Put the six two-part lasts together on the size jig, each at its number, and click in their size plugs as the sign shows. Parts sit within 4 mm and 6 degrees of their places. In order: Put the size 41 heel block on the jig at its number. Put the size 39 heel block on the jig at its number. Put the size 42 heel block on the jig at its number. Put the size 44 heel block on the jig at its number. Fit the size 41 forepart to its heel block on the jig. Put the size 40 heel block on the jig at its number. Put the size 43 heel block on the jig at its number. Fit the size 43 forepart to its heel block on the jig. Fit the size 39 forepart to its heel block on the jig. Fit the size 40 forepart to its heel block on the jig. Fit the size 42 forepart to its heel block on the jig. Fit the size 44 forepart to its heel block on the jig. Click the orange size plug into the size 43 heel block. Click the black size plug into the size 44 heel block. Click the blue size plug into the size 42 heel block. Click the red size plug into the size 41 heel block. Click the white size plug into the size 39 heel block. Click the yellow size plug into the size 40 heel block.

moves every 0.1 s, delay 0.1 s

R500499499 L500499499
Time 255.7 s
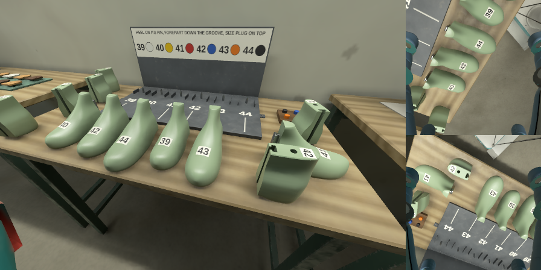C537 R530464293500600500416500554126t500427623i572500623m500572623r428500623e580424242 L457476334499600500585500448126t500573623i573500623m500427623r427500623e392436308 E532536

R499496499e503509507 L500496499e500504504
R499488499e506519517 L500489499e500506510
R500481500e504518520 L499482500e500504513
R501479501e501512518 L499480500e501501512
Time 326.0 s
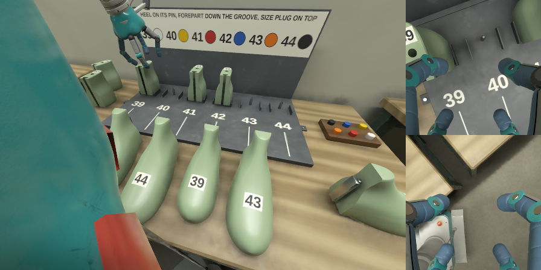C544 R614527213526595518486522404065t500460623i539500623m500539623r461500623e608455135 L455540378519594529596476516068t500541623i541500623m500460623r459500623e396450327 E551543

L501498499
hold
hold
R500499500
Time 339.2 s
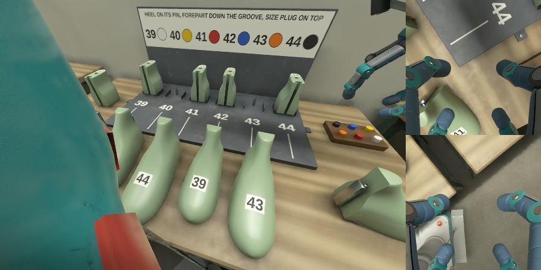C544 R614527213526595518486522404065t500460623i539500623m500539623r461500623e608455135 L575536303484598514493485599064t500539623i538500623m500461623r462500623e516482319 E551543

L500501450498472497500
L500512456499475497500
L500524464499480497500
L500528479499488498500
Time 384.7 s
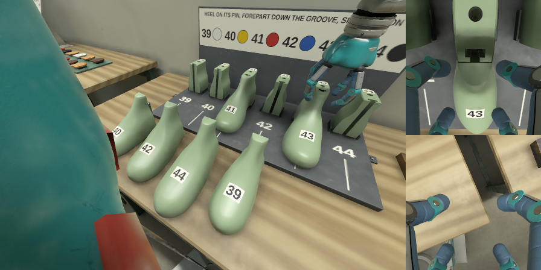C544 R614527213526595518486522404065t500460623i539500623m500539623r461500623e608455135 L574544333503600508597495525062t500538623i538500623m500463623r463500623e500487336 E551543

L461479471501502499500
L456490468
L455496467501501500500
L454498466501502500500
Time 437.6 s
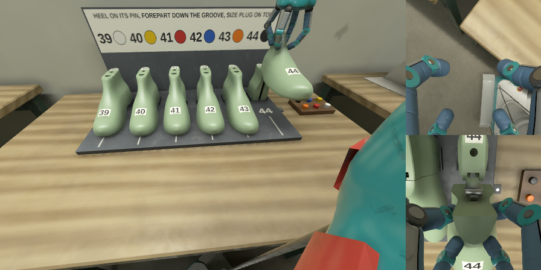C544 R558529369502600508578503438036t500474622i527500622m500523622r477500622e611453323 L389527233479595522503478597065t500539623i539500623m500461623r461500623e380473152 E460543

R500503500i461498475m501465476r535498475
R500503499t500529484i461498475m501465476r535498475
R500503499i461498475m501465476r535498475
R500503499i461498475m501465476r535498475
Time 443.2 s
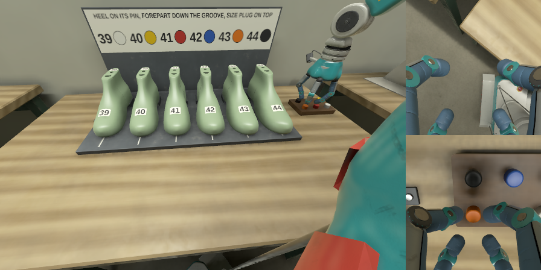C544 R596569365501600501577500436031t500477623i522500623m500522623r478500623e615460322 L389527233479595522503478597065t500539623i539500623m500461623r461500623e380473152 E460543

R500498500
hold
hold
R500499501
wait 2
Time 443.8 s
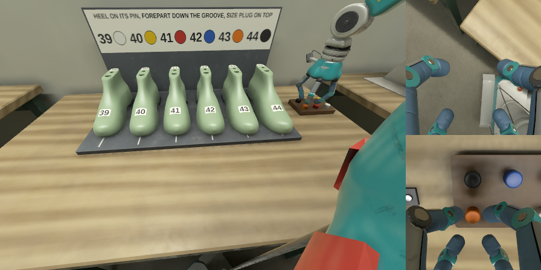C544 R596569365501600501577500436031t500477623i522500623m500522623r478500623e615460322 L389527233479595522503478597065t500539623i539500623m500461623r461500623e380473152 E460543

hold
R500505498
R500512497499500501500t500503500i496500500m500496500r503500500
R501514498t500504500i495500500m500495500r504500500
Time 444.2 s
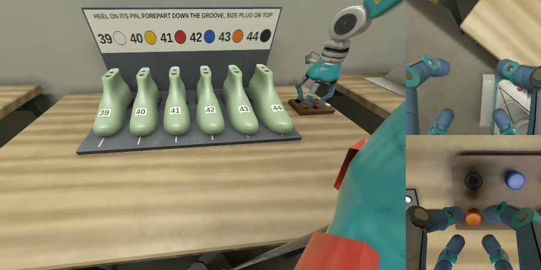C544 R596572365501600500577500436030t500478623i522500623m500522623r478500623e614462323 L389527233479595522503478597065t500539623i539500623m500461623r461500623e380473152 E460543

R501511499i495500500r504500500
R500506499t500504500i495500500m500495500r504500500
Rt500504500i495500500m500495500r504500500
Ri495500500m500495500r504500500
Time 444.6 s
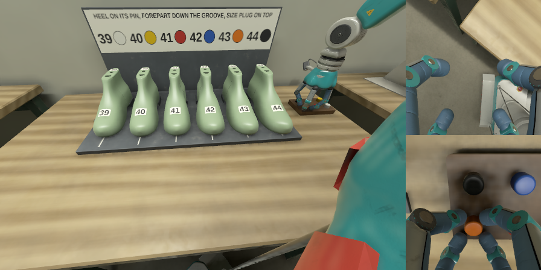C544 R596575364500600500577500436019t500483623i516500623m500516623r483500623e613464325 L389527233479595522503478597065t500539623i539500623m500461623r461500623e380473152 E460543

Rt500504501i495500500m500495500r505500500
Rt500504501i494500500m500495500r505500500
Rt500503500i499500499m500499499r503500500
Rt500504497i492500495m500492495r507500496
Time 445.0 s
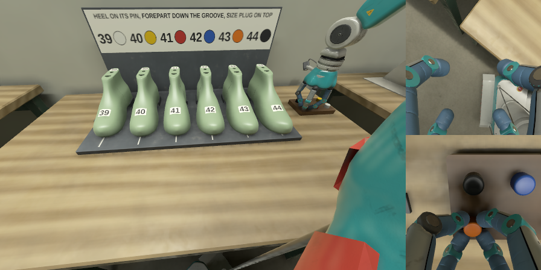C544 R596575364501600500577500436014t500486624i513500624m500513624r486500624e613464325 L389527233479595522503478597065t500539623i539500623m500461623r461500623e380473152 E460543

Rt500508494i485500491m500485491r513500492
Rt500512493i481500489m500481489r518500489
Rr517500490
R501497500t500511494
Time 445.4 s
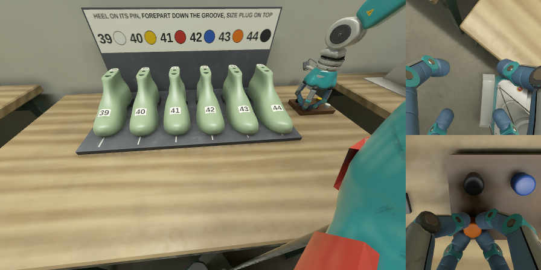C544 R596575364500600500577500436012t500487622i512500623m500512623r487500622e613464325 L389527233479595522503478597065t500539623i539500623m500461623r461500623e380473152 E460543

R500487500
R499475500
R495463501500501500500
R490454502500504500500
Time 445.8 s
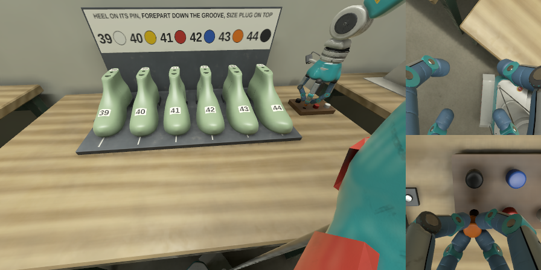C544 R595566365500600500576500435012t500487622i512500623m500512622r487500622e615458321 L389527233479595522503478597065t500539623i539500623m500461623r461500623e380473152 E460543

R482453505500507500500
R474457508500509500500
R466463511500511500500
R460468512499514500500
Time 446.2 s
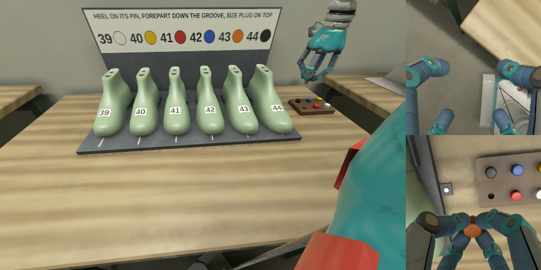C544 R581545369500600501565500424012t500487622i512500623m500512622r487500622e616452318 L389527233479595522503478597065t500539623i539500623m500461623r461500623e380473152 E460543

R457474512499515500500
R456476513500515500500
R455477514500515500500e479504520
R455478514500516500500e476504521
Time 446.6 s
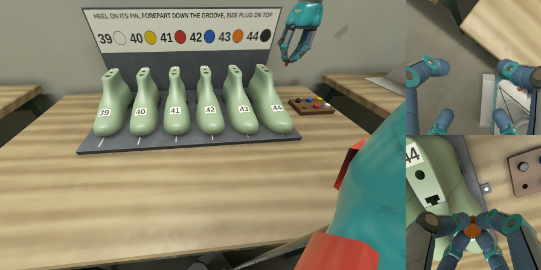C544 R564537374500600500548500412012t500487622i512500623m500512622r487500622e610455326 L389527233479595522503478597065t500539623i539500623m500461623r461500623e380473152 E460543

R454477514501516500500
R455480513500516500500
R454484514500516500500
R454493513500516500500
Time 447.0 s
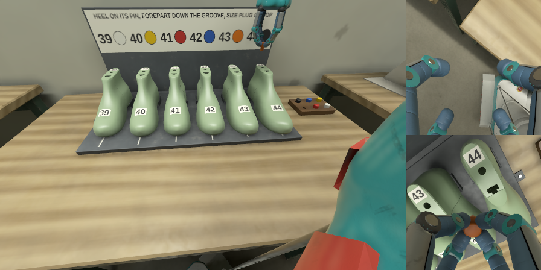C544 R543528380500600500525500403012t500487622i512500623m500512622r487500622e597458335 L389527233479595522503478597065t500539623i539500623m500461623r461500623e380473152 E460543

R462513511500513500500
R472530508501510500500
R485533504
R495526501500502501500
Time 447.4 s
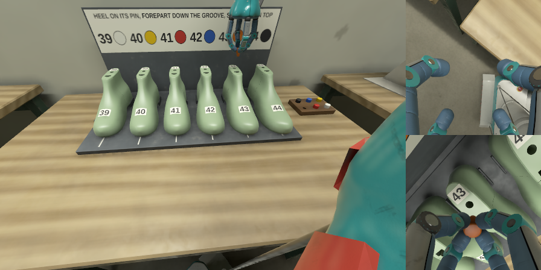C544 R530538384501600501510501400012t500487622i512500623m500512622r487500622e585465341 L389527233479595522503478597065t500539623i539500623m500461623r461500623e380473152 E460543

R500514499
Rm500483491
R501499499
hold
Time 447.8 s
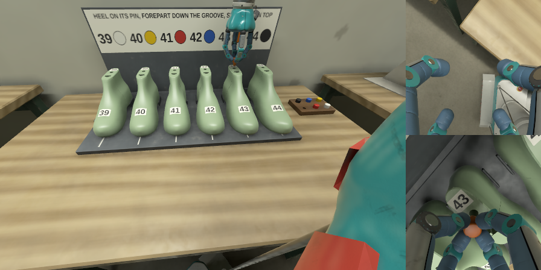C544 R530542384500600500509500400012t500487622i512500623m500512623r487500622e584467341 L389527233479595522503478597065t500539623i539500623m500461623r461500623e380473152 E460543

hold
hold
hold
R501499499
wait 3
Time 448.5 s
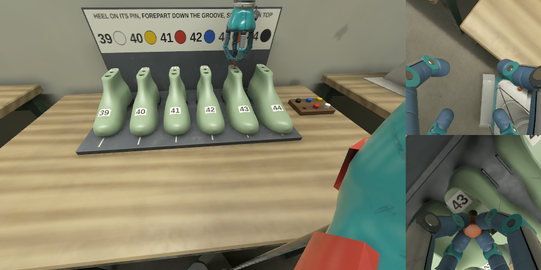C544 R531542384500600500509500400012t500487622i512500623m500512623r487500622e585467341 L389527233479595522503478597065t500539623i539500623m500461623r461500623e380473152 E460543

R500499499
R500501499501500500500
R501504498
R501504499
R500504500
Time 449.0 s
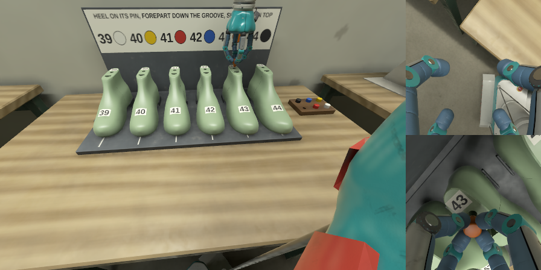C544 R531544384500600501509501400012t500487622i512500623m500512623r487500622e585467341 L389527233479595522503478597065t500539623i539500623m500461623r461500623e380473152 E460543

R500504500
R501503499
hold
hold
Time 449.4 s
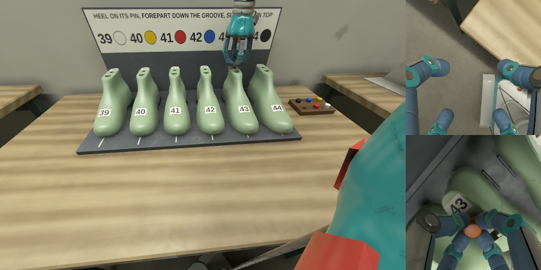C544 R531546384500600501509501400012t500487622i512500623m500512623r487500622e584468341 L389527233479595522503478597065t500539623i539500623m500461623r461500623e380473152 E460543

hold
R500500500t500518489i473500482m500474482r526500482
R500501500t500526480i464500468m500464468r536500468
R501502499i463500467m500463467r536500467
R501504499t500526480
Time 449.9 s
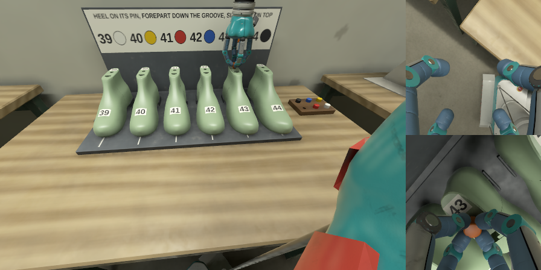C544 R531547384500600501509501400010t500488622i512500622m500511622r488500622e584469341 L389527233479595522503478597065t500539623i539500623m500461623r461500623e380473152 E460543

R500504499r536500468
R500504500
R500506500
R500508499499500500500
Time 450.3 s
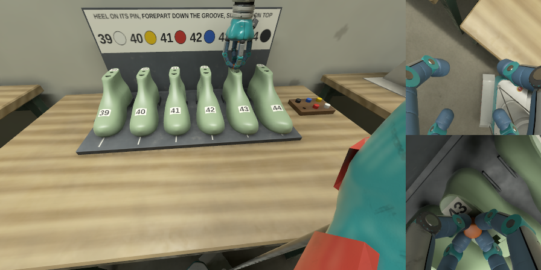C544 R530548384500600501509501400010t500488621i512500622m500511622r488500622e584469342 L389527233479595523503478597065t500539623i539500623m500461623r461500623e380473152 E460543

R500510499
R501512499
R501513499
hold
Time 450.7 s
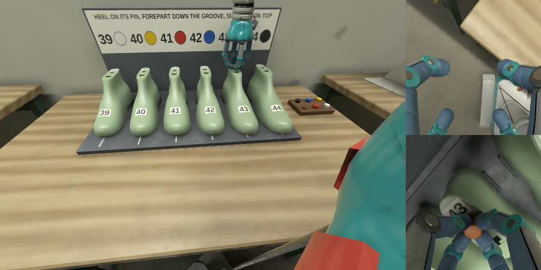C544 R530548385500600501509501400010t500488621i511500622m500511622r488500621e584470342 L389527233479595523503478597065t500539623i539500623m500461623r461500623e380473153 E460543

hold
R501505499
R501499499500500500500t500520487i470500477m500470477r529500479
R500498499t500507496i488500494m500488494r511500494
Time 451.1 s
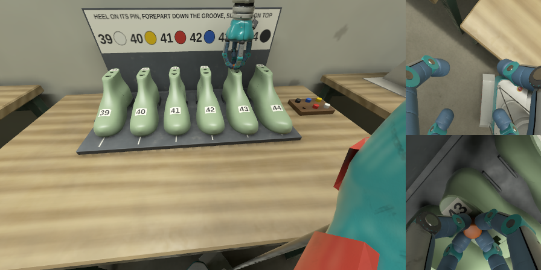C544 R531548384500600501509501400010t500488621i511500622m500511622r488500622e584469341 L390527233479595522503478597065t500539623i539500623m500461623r461500623e380473152 E460543

Rt500499500i501500500m500501500r499500500
Rt500498500i502500500m500502500r498500500
Rt500498500i503500500m500503500r498500500
Rt500498499
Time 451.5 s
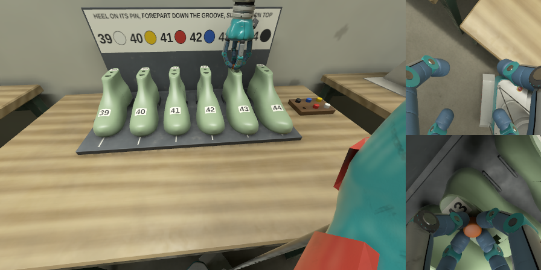C544 R530548384500600501509501400017t500484622i515500623m500515623r485500622e584469341 L389527233479595522503478597065t500539623i539500623m500461623r461500623e380473152 E460543

Rr499500499
R501499500
R501497500t500500501i503500500m500503500r498500500
R501487500t500499501r498500501
R504477499500501500500t500499501i503500500m500503500r498500501
R516472497500505500500m500502500r498500501
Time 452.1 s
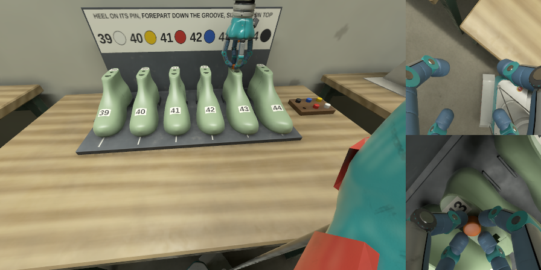C544 R531543384500600501508501400021t500483622i518500623m500517623r483500622e586467341 L389527233479595522503478597065t500539623i539500623m500461623r461500623e380473152 E460543

R530473495500510500500t500495501i505500500m500505500r495500501
R542484494500515500500
R548497493500517500500
R549506493499517499500r498500500
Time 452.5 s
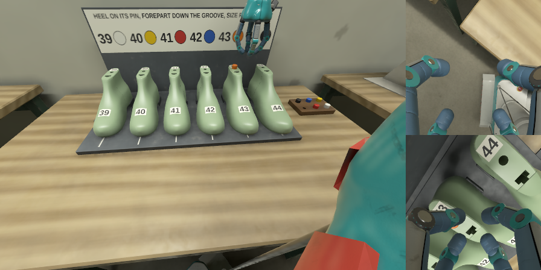C544 R545536382500600502491502400029t500479623i521500623m500521623r479500623e599461334 L389527233479595522503478597065t500539623i539500623m500461623r461500623e380473152 E460543

R549510494499517499500
R548511494500517500500
R549512493500517500500
R548515493500517500500
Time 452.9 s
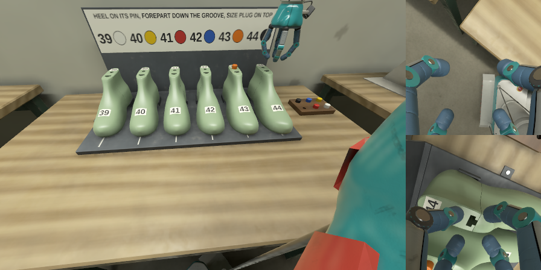C544 R567541379501600501466501406031t500478623i523500623m500522623r478500623e609457326 L389527233479595522503478597065t500539623i539500623m500461623r461500623e380473152 E460543

R546519494499516500500
R543524494499515500500
R539530495500514500500
R531536496500511500500
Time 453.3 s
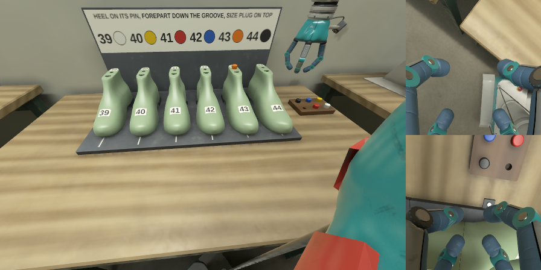C544 R586551376501600500444501417031t500478623i523500623m500522623r478500623e614457323 L389527233479595522503478597065t500539623i539500623m500461623r461500623e380473152 E460543

R522539496500508500500
R512534498e493514509
R505526499500502500500
R501512500
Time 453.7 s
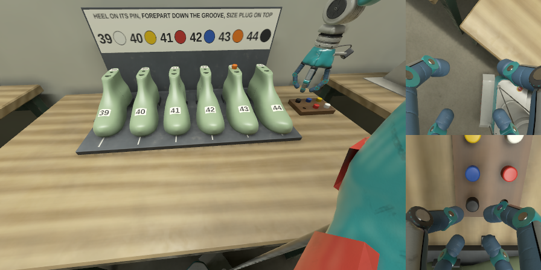C544 R595567375501600500436500423031t500478623i523500623m500522623r478500623e611463326 L389527233479595522503478597065t500539623i539500623m500461623r461500623e380473152 E460543

R501503499
hold
hold
hold
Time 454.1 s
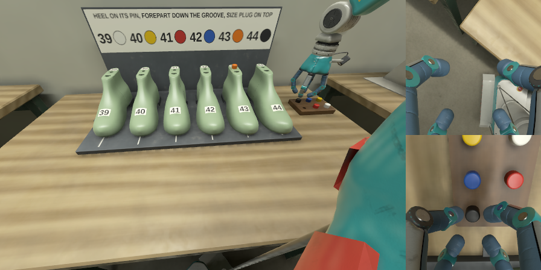C544 R595568375501600500436501423031t500478623i523500623m500522623r478500623e611464327 L389527233479595522503478597065t500539623i539500623m500461623r461500623e380473152 E460543

hold
R500506500
R499513500t500504500i497500500m500497500r504500500
R500515500t500505500i496500500m500496500r505500500
R500512501501500500500t500505500i496500500r505500500
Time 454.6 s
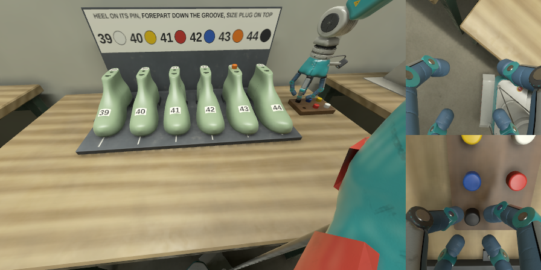C544 R595572375501600500436500423028t500480623i522500623m500521623r479500623e609467328 L389527233479595522503478597065t500539623i539500623m500461623r461500623e380473152 E460543

R500506499t500505500i496500500m500496500r505500500
R500501499t500505500i496500500m500496500r505500500
R501499500t500505500i496500500m500496500r505500500
Rt500505500i495500500m500496500r505500500
